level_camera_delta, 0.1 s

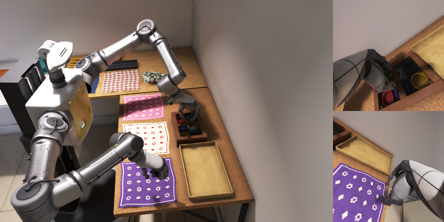R -76 898 696, 0 100 0, 100 0 -7, 36, tips 13 15 134, 16 87 135, 7 47 80, -11 43 71. L 83 920 1094, 0 100 1, -99 0 -14, 37, tips 14 -24 134, 25 -77 136, 7 -78 135, -11 -78 131. Base. Camera 1805, -2 63 78, 100 4 0

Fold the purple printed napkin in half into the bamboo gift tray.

R500500500500500500499t500499500i500500500m500500500r500500500 L499496500500500500504t499503500i500497500m500497500r500497500
